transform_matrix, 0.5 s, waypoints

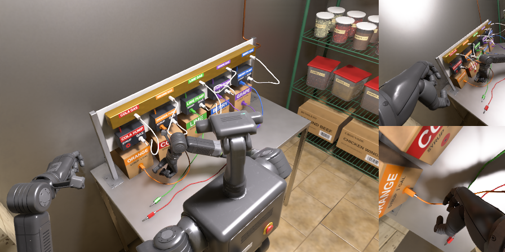R 477 1 73, 20 83 -53, 11 -55 -83, 19, tips 17 23 107, 17 70 108, 6 44 74, -10 40 66, -21 40 59. L 336 310 457, 21 -42 -88, -78 47 -41, 18, tips 17 -24 106, 17 -70 108, 6 -44 74, -10 -40 66, -21 -39 60. Base. Camera -333 405 1103, 61 -47 -64, -65 -76 -6
right matrix: 0.974 0.108 0.198 0.477 -0.107 -0.553 0.827 0.001 0.199 -0.826 -0.527 0.073; gripper: 0.019; thumb: 0.017 0.023 0.107; index: 0.017 0.070 0.108; middle: 0.006 0.044 0.074; ring: -0.010 0.040 0.066; little: -0.021 0.040 0.059
left matrix: -0.583 -0.785 0.210 0.336 -0.778 0.465 -0.423 0.310 0.234 -0.410 -0.882 0.457; gripper: 0.018; thumb: 0.017 -0.024 0.106; index: 0.017 -0.070 0.108; middle: 0.006 -0.044 0.074; ring: -0.010 -0.040 0.066; little: -0.021 -0.039 0.060
base: 0.000 0.000 0.000

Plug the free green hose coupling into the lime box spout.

right matrix: 0.904 0.424 0.054 0.433 0.216 -0.563 0.798 0.008 0.369 -0.710 -0.600 0.085; thumb: 0.016 0.023 0.107
left matrix: -0.583 -0.785 0.210 0.336 -0.778 0.465 -0.422 0.310 0.233 -0.410 -0.882 0.457; thumb: 0.017 -0.024 0.107; index: 0.016 -0.070 0.108
